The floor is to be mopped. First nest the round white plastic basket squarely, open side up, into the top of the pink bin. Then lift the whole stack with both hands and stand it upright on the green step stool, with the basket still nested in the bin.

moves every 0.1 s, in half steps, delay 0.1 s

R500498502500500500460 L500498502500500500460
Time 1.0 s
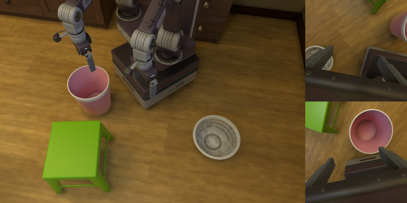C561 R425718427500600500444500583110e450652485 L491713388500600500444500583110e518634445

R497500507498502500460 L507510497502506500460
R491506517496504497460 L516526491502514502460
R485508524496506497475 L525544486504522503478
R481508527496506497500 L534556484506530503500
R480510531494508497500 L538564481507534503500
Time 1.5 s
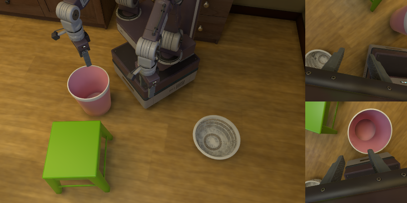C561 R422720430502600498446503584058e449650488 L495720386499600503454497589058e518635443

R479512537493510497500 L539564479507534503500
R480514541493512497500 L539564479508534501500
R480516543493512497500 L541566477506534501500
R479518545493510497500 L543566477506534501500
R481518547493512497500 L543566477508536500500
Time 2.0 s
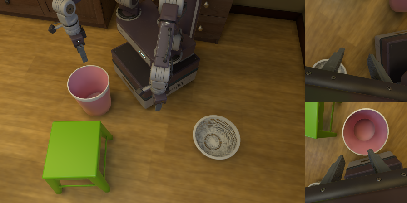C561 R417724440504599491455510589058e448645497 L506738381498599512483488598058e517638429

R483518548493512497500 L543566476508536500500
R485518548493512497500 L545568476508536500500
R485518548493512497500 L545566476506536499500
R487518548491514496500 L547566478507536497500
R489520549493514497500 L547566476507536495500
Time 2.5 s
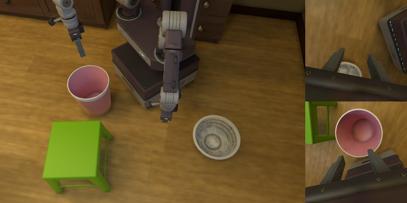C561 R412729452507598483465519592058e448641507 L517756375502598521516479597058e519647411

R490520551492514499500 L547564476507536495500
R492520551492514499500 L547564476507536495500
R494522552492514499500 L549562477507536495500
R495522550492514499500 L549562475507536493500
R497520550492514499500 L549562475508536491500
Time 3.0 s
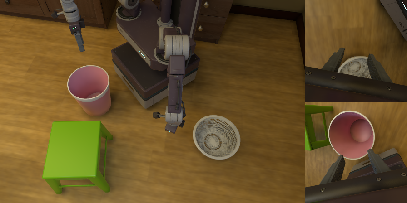C561 R410736466506596473479528594058e450637516 L531775368514595527547469583058e521664393

R499520549492514499500 L549560475508536491500
R499520549494514499500 L548558474508536491500
R499520547494514499500 L548558474506536491500
R500520545494514499500 L549558475504536491500
R501518541494512499500 L549560475504536491500
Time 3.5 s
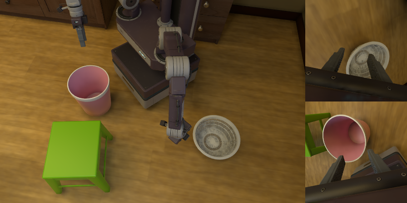C561 R410740477503594466490534593058e452636521 L543789363528592529566460563058e523678386

R501516537496512499500 L551562477504536489500
R502514531496510499500 L553566479504534489500
R501512527498508500500 L554570484502532490500
R501508518498506500500 L549568491501524492500
R502502511 L539558497499516494500
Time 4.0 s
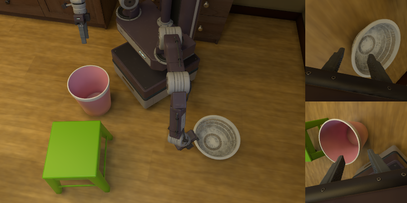C561 R410744486501592462499538592058e452636524 L557809358543587523579451538058e526698381

L524538500
R500500502 L511516498
hold
hold
hold
hold
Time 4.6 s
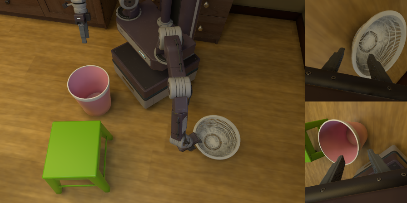C561 R410745486500592462500538592058e452636525 L561814358545587521579450536058e527703380

hold
L498494500
hold
L500496500
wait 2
L502504500
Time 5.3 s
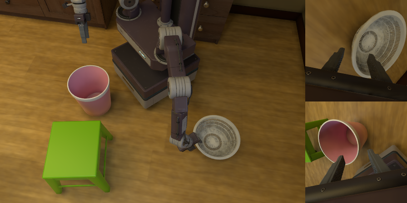C561 R410745486500592462500538592058e452636525 L560814358545587521579450536058e527702380

L511526504
L524550511500502500500
L536570517
L539576518
L536566515
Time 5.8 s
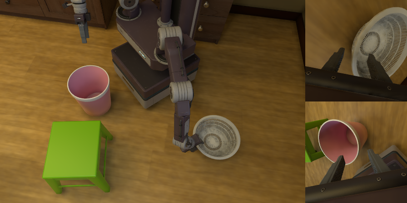C561 R410744486500592462500538592058e452636525 L566826360545587521579450535058e530711381

L526548511
L515526507
hold
hold
L500498500500500500460
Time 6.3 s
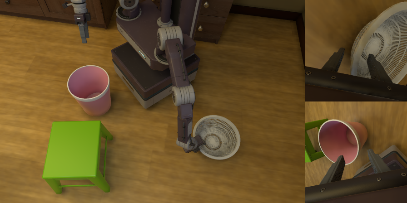C561 R410745486500592462500538592058e452636525 L571835363545587520579450535058e534722383

L500498500500500500460
L500498500500500500460
L500498500500500500482
hold
hold
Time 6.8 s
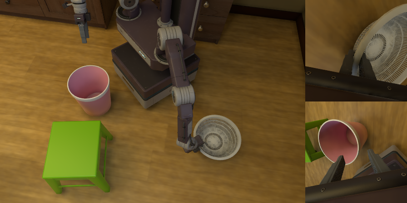C561 R410745486500592462500538592058e452636525 L571835363545587521579450535016e534722383

hold
L500496500
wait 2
L495474503500496498500
L488448508500492498500
L475426516500484498500
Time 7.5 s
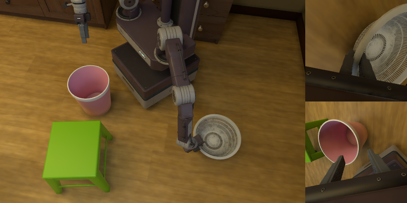C561 R410744486500592462500538592058e452636525 L570832363545587521579451537015e534720383

L460418527500476498500
L448416537502470498500
L441422544502464500500
L437430545502462500500
L435436545502462500500
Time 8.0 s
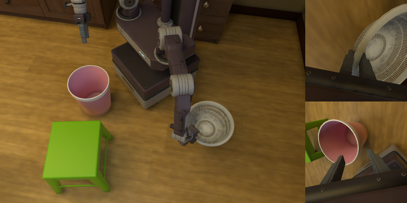C561 R410745486500592462500538592058e452636525 L556810372537587532565451558015e528695381

L433440544502462500500
L431444544502462500500
L430446546504460501500
L430448546504462501500
L430448546502462500500
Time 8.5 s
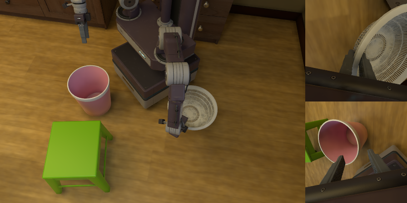C561 R410745486500592462500538592058e452636525 L540797382525587542544451575015e523684384

L428448546502462500500
L426450545502460500500
L425450543502462500500
L424452545502462500500
L424452545504462501500
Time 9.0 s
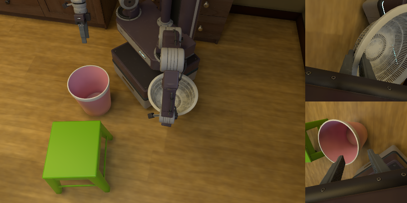C561 R410745486500592462500538592058e452636525 L520784393509588547514452587016e516668391

L421456554506458503500
L417460564506454503500
L417464562504456503500
R500498500 L418464556504458503500
L416468560504456501500
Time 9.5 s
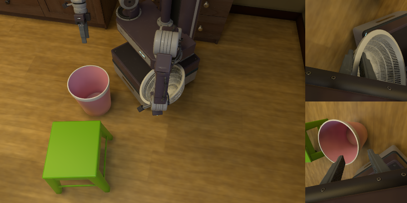C561 R410745486500592462500538592058e452636524 L502773402494589546489454588018e512659399

L416468560510452500500
L412466555512450500500
L512506492500502498500
hold
hold
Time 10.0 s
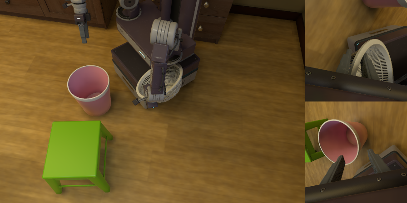C561 R410745486501592462500538592058e452636524 L494770407486589544483455588024e510653405

L509504494501500494500
hold
L498506502500496500500
L496518501
L501540486
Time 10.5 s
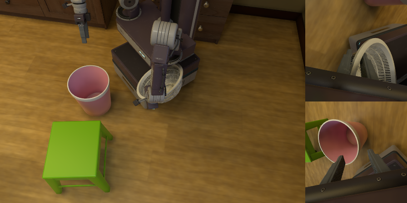C561 R410744486501592462500538592058e452636524 L495771406487589543486455588022e510653404

L507564465
L500500500500500500500
hold
hold
hold
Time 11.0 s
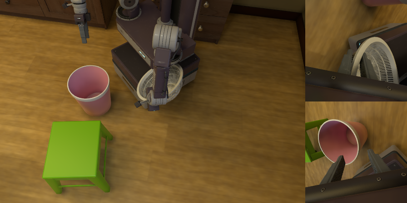C561 R410745486501592462500538592058e452636524 L496772405485588545489453588020e511655402

hold
L502498488
L506494471
L503490450
L497486438
L487484428
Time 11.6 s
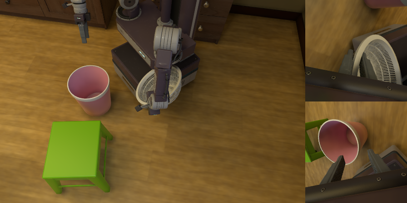C561 R410744486501592462500538592058e452636524 L496771397485588544489454588018e512656401

L477484425
L468486431
L464486440
L468488455
L473492471
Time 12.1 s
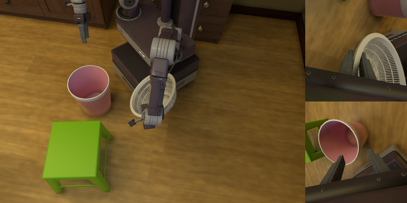C561 R410744486500592462500538592058e452636524 L489767379486588545488453587016e509664395

L485494485
hold
hold
hold
L477494506504492501500
L450492509503484505500
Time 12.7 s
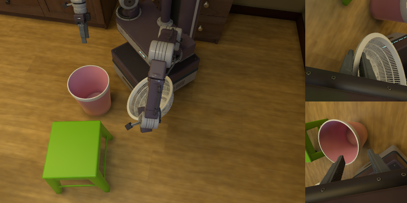C561 R410744486501592462500538592058e452636524 L486767376486588545488454588016e507666393

L424488514505474507500
L409486518506466509500
L399484520508464512500
L397486519506466513500
L394486521503470515500
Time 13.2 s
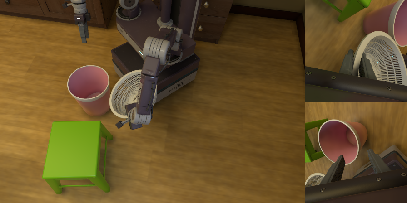C561 R410744486501592462500538592058e452636524 L467765379471586542476451584016e503664396

L396484525501474516500
L397484530501476518500
L398484534498480520500
L401484541498484520500
L406482548496490522500
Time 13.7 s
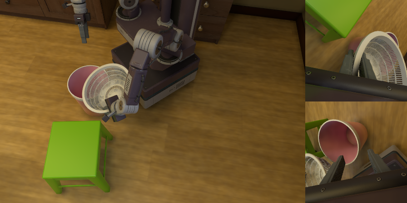C561 R410744486501592462500538592058e452636524 L440762386450580532464446576016e495661402

L414484555496496522500
L421484563496500524500
L424486567495504526500
L428488568495508526500
L437492566496510524500
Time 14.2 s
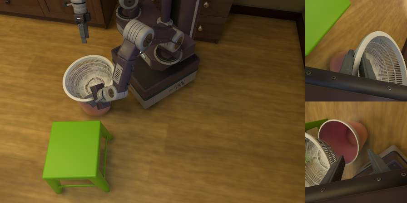C561 R410745486501592462500538592058e452636524 L417758400434570526471444578016e486659410

L444496561496512522500
L456508549497510518500
L471518533497506514500
L487514518
hold
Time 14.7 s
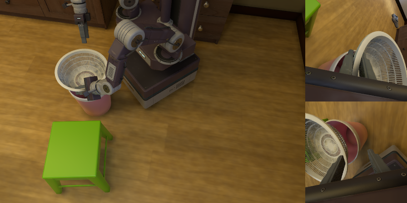C561 R410745486501592462500538592058e452636524 L404760413425559529487444581016e478663414

L500498502502502500500
hold
hold
L502498500
L506510501500500498500
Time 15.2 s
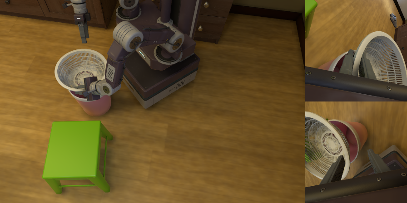C561 R410745486501592462500538592058e452636524 L403761414425559530488443582016e477664413

L513530505500500492500
L515548505500500492500
L509560504499500494500
L504560503
L502546502
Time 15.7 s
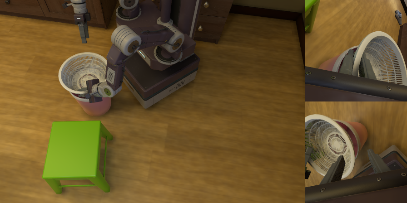C561 R410745486501592462500538592058e452636524 L405770415428562529486445582016e474669412

L502530500
L502516500
L502506500500500500516
hold
hold
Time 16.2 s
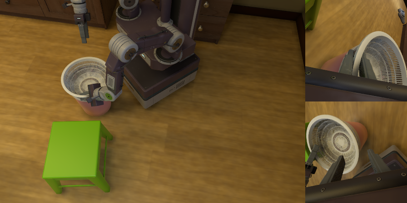C561 R410745486501592462500538592058e452636524 L405778415428563529486445582032e472676410

hold
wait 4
L502500502
hold
hold
L500498500
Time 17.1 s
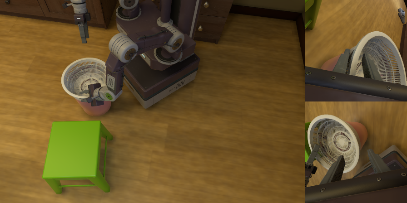C561 R410745486501592462500538592058e452636524 L406778415428563529485445582032e472676410

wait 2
R501506496 L522482490500500500503
R501514492 L544462480500500500526
R502516490 L560440473
R500516490 L566430474500498498500
R500516492 L559436491504488489500
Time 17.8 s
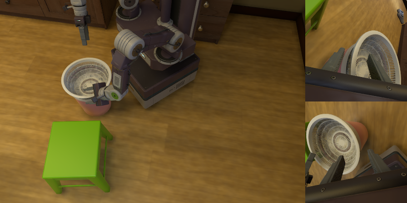C561 R410747484501592462500538592058e450636523 L415770411428563529485445582058e478669408

R502516490 L546452513508480481500
R500518488 L536470527509474475500
R501522486 L529482530509472473500
R499524486 L527490531511474474500
R500524488 L527494529511474474500
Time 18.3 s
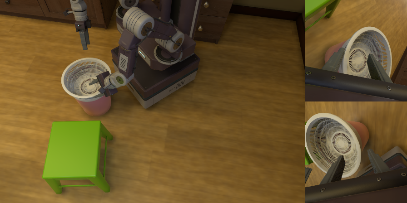C561 R410754481501592462500538592058e444639520 L426760416437575519456445571058e488650420

R500522488 L529498532511474474500
R500522488 L529500532511474474500
R500518488 L527502529511476476500
R500514492 L525504527510476478500
R501510492 L525506527510478479500
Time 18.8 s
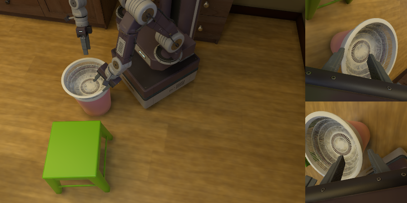C561 R410759478501592462500538592058e439642516 L433760424451586513429452552058e490645430

R501510492 L525506527510480479500
R501512494 L522506522510482481500
R499510494 L521506520509484483500
R501506496 L517506517509486485500
L514504515506488489500
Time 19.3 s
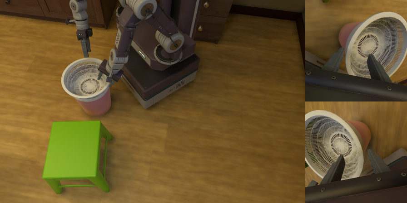C561 R410762476501592462500538592058e437643515 L438762429463592514416460537058e490643434

R500498500 L509502508
hold
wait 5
R502498500
hold
hold
